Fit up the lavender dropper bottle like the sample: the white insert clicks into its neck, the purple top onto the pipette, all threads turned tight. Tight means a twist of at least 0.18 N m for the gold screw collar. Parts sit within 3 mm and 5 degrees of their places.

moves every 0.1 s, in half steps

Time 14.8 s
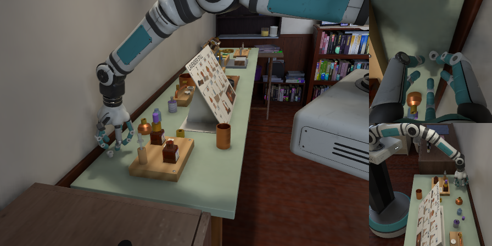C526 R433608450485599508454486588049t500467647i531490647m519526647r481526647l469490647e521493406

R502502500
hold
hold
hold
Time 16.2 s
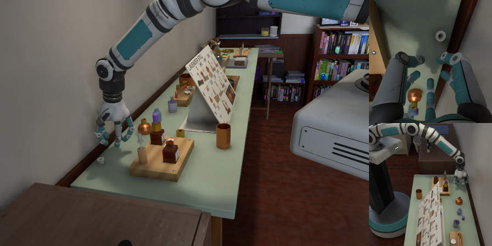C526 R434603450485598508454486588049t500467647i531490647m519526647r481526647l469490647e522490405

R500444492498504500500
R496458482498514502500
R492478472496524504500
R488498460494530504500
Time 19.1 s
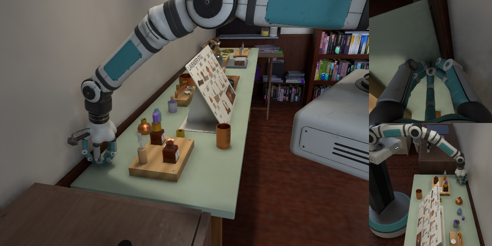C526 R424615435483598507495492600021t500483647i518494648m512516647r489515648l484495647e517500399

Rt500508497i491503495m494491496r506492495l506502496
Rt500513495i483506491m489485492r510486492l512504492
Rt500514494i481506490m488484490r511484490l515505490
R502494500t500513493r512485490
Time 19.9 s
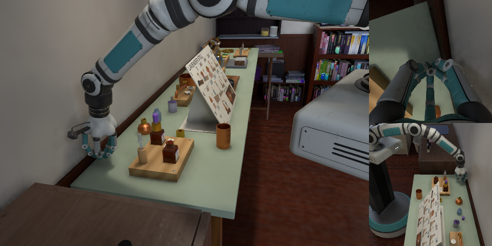C526 R427608435483598507495492600017t500485647i516495647m511515647r489513647l486495646e518492399

R568428512500506500500t500514492i481507488m488482487
R578434509500508500500
R584442503m488482488l516506489
R586448499500506498500
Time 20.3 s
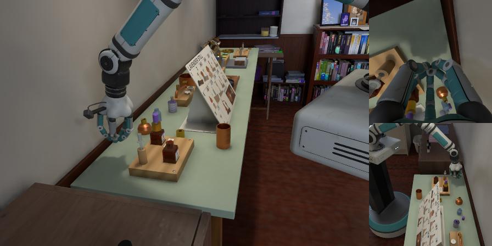C526 R442594437482598508500491600017t500485647i516495647m511515647r489513647l486495646e527471398

R588454495500506498500
R588456489500506500500
R592462485r515485488l516505490
R594468479498504498500
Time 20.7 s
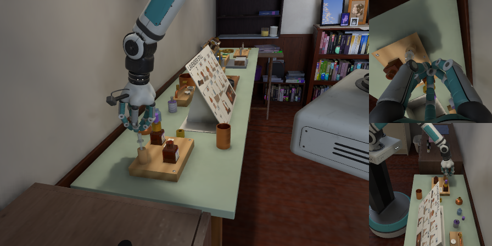C526 R461585435482598509503491600017t500486647i516495647m511515647r490513647l486496646e539454396

R592476471498504498500
R588486467
R578506465
R564522470
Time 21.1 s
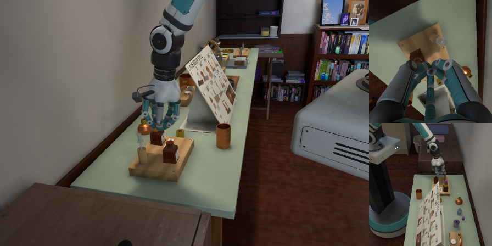C526 R479583428483598509505492600017t500486647i516495647m511515647r490514647l486496646e549444392

R540528480
R520524490
R508516496
R502508500
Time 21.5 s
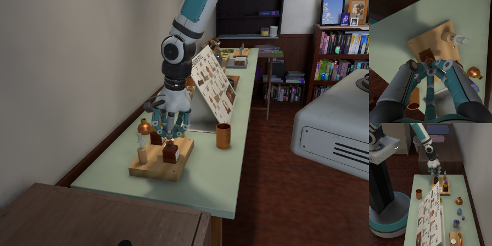C526 R485589425483598509505492600017t500486647i516495647m511515647r490514647l486496646e548445392

R502502500
hold
hold
R502508500
R500516500
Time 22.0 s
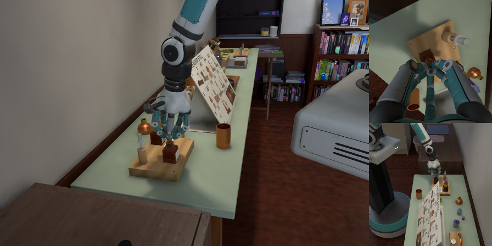C526 R484590425483598509505492600017t500486647i516495647m511515647r490514647l486496646e548445393

R500520502
R500516502
R502512500i481508488r516485488l515506491
R504508500
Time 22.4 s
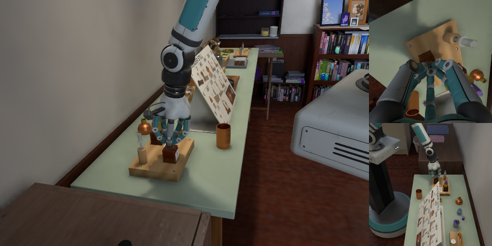C526 R484594425483598509505492600017t500486647i516495647m511515647r490514647l486496646e545448394

R504506500
R502504500
R502502500
Rt501513493i480506488m486483487l515504491
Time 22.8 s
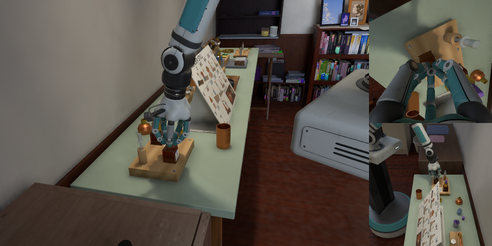C526 R484595425483598509505492600017t500486647i517496647m512515647r491514647l486497646e545448394

hold
hold
Rt500507497i490504495m492491495r508491495l508502496
R502502500500502500500t500501500i500501500m500499500r501500500l500501500
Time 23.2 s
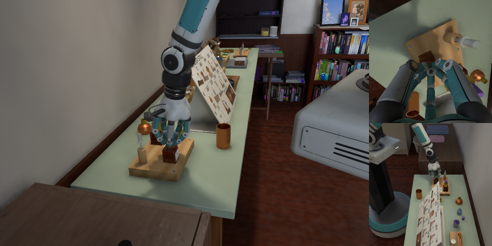C526 R484595425483598509505492600018t500485647i517495647m512515648r491515648l486496646e545448394

Rt500499500i501500500m501500500r500501500l499500500
R502500500m500500499
R498496504496500492500t500499499i500500499m500500499r500500499l499500500
R496488506490498482500t500499499i501500499m500500499r499501499
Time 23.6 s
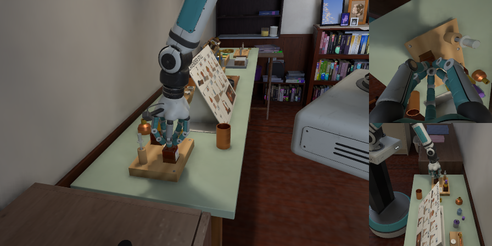C526 R484594426488599507505494600022t500483647i519494647m513517648r490516648l484496646e544449394

R496482504488498478500t500495499i504499499m502503499r497504499l495498499
R500482502490500478500t500493500i505498499m502504499r496504499l493497500
R502488500494500486500t500495500i503499500m501503499r498502500
Rt500498500i500499500m499500500r499500500l498499501
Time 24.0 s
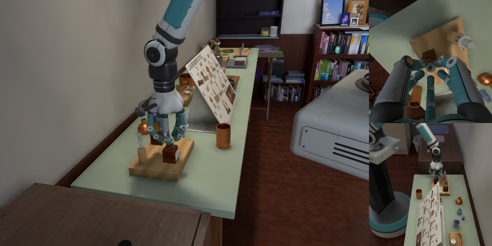C526 R483592426500600500504500600031t500477647i523493647m514520647r487519647l478493646e542451396

Ri498500500r500499500
Rt500501500m499498500
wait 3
R502500500
hold
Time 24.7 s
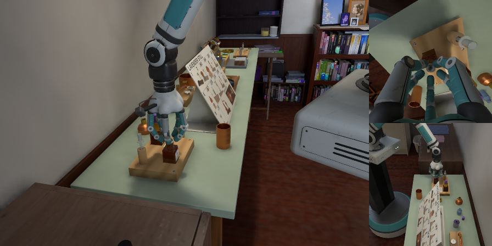C526 R483592426500600500504500600028t500478646i521493646m513518647r487518647l479494646e542451396

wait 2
R502496500t500503500i497501500m497497500r502497500l503501500
R502494500t500505500i496501500m497496500r503496500l505501500
Ri495501500m497496500r503495500
Rt500505500i495502500m497496500r503495500l505501500
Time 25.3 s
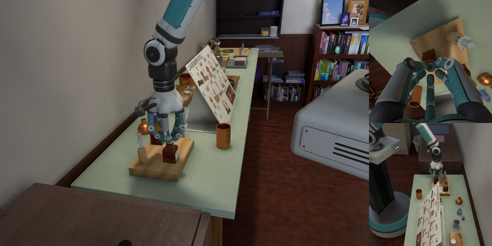C526 R483591426500600500504500600020t500482647i518494647m511515647r489515647l483494647e542451395

Rt500501500i498501499m498498499r501498499l502500499
R502500500t500505497i493503496m495493495r505493495l508503496
R502502500t500501500i499500500m499499500r501499500l501500500
R502502500t500504498i494502497m496495497r504495497l506502497
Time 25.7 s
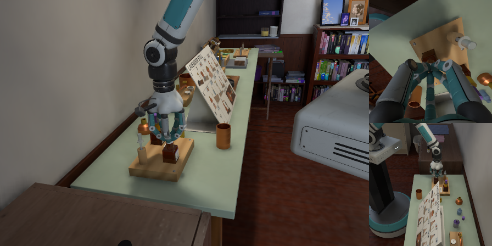C526 R483592426500600500504500600010t500486645i513496645m507510645r492510645l488496645e542451396

R502502502t500508496i489503494m494491494r507491494l510503494
R504504500t500511493i485505490m491487490r510487490l515505490
R504510500t500506496i491503494m494492494r506492494l509503494
R504516500t500495502i505499503m503504503r497504503l495499503
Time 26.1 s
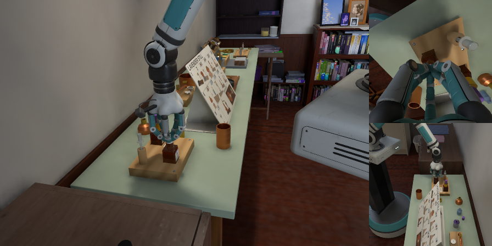C526 R483593426500600500504500600003t500489644i509496643m506507643r494507643l491496643e541452396

R504522500t500498501i502500501m501502501r499501501l498500501
R504530500t500504499i495502498m497496498r503496498l505502498
R504538498t500509495i489505493m493491493r508491493l511505493
R504540500t500510495i488505493m493490493r508490493
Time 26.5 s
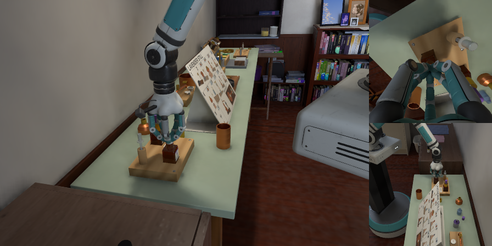C526 R483593426499600501504499600004t500488644i509496643m505507643r494507643l491496643e541452396

R506540500
R506536500t500508496i489504494
R506526500
R506512500
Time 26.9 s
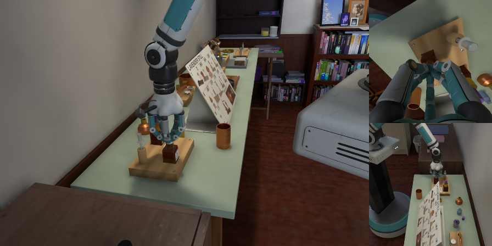C526 R483593426499600501504499600003t500489644i509496642m505507642r494507643l491496642e541453396

R506502500
R506496500
R506494500
hold
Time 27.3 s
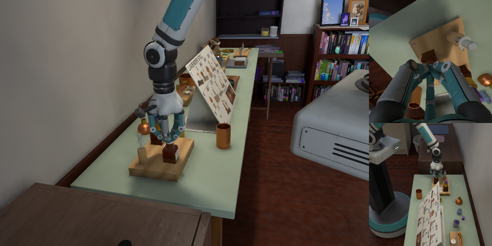C526 R483593426500600500504500600003t500489644i509496643m506507643r494507643l491496643e541452396

hold
Rt500507496i490504494m494492494r507492494l510504495
R502496500l510504494
R500484500t500500498i498501497m498498497r502498497l502502497
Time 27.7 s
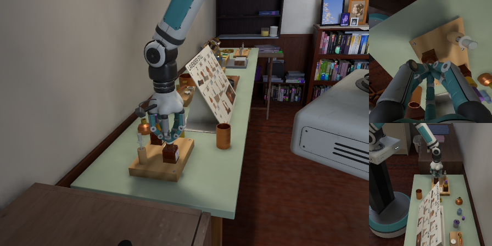C526 R483592426500600500504500600004t500489644i509497643m506508643r494508644l491496643e542452396

R496472498500498504500t500488501i512497501m507510501r493510501l488497501
R486468496506490510500t500479502i522494503m513518503r487518503l478494503
R478472494510482518500t500481503i521494504m513518504r487518504l479494504
R470474492516476528500
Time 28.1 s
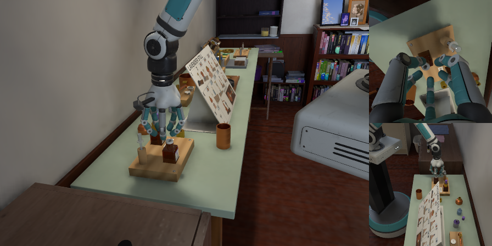C526 R479586425490599505496494600044t500469646i528491646m517524646r483524647l472491646e545448393

R468478492520470534500i506498501r496506501
R466482490524468536500
R466484492526468536500
R468488492526470536500
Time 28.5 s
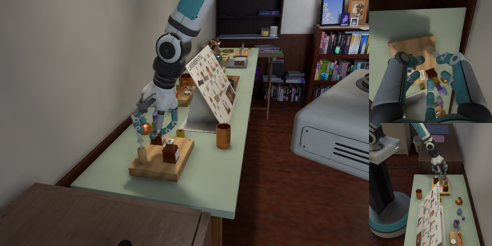C526 R470582424463591517477473593051t500467647i532490647m520527647r480527647l468490647e549443389

R472492492526472536500
R476494492528474534500
R482498494530478530500
R484500496524482524500
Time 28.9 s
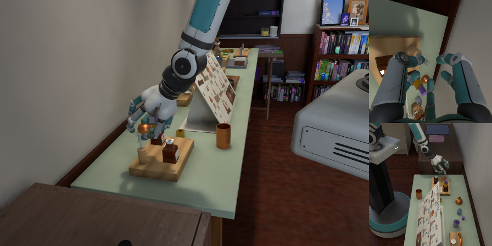C526 R464581423440576526470448580051t500467647i532490647m520527647r480527647l468490647e547444388

R486502498516488516500
R492502498
R498504498502498504500
hold
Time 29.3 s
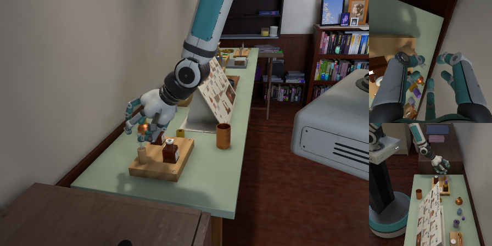C526 R462582422435571527469443576051t500467647i532490647m520527647r480527647l468490647e545446388

R502500502
hold
hold
R504510500
